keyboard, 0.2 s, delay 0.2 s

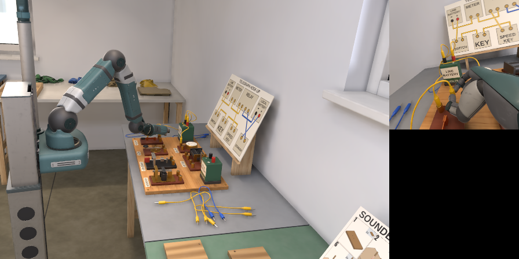R -140 676 1826, 0 57 82, 100 -7 5, 1, tips 18 35 107, 18 58 108, 7 45 63. Base. Camera 755, 2 33 94, 100 -7 0

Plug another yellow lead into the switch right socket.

> f1 x1
